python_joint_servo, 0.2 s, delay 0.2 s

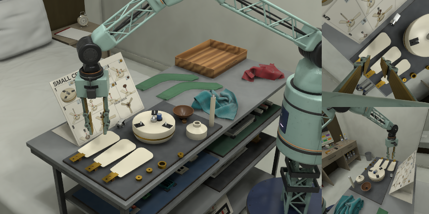R joints -18 56 69 0 57 105, 951 299 935, -2 -1 -100, -100 -6 2, 44. Torso joints 148. Base. Camera 627 1719 1885, 4 -86 -51, -100 -5 0
arm.servo_j([-0.314, 0.976, 1.199, -0.002, 0.989, 1.825])
arm.gripper.move(0.044)
torso.move(0.148)
base.move(0.000, 0.000, 0.000)

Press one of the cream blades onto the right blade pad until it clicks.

arm.servo_j([-0.332, 1.125, 0.929, 0.000, 1.092, 2.402])
